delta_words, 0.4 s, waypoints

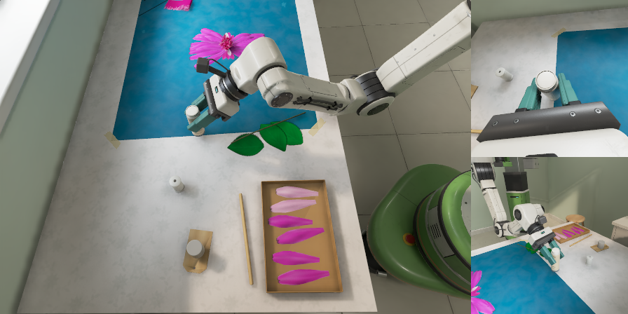R -134 575 413, -76 62 -19, -23 0 97, 36. Camera 651, -5 88 47, 100 5 0

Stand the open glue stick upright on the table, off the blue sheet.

R left 73 up 13 near 85 ccw 2 close 6
